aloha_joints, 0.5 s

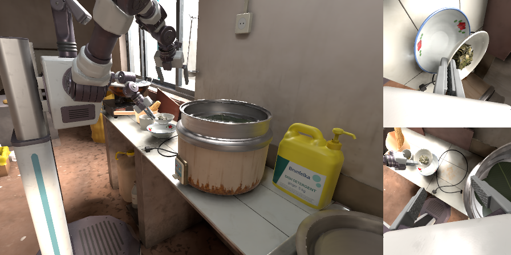R joints -9 135 39 133 -35 22 -40, 435 -157 393, 45 40 -80, 67 -74 0, 104. L joints 73 58 -76 133 -62 -29 28, 489 166 112, 50 -36 -79, 64 -46 61, 4. Torso joints 614. Camera -51 -979 516, 55 76 -34, 82 -57 4
[1.274, 1.006, -1.333, 2.313, -1.086, -0.499, 0.482, 0.04, -0.157, 2.354, 0.683, 2.325, -0.616, 0.383, -0.702, 1.00, 0.614]

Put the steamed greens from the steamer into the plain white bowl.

[1.258, 1.033, -1.358, 2.301, -1.036, -0.524, 0.459, 0.00, -0.158, 2.355, 0.683, 2.326, -0.616, 0.382, -0.701, 1.00, 0.615]
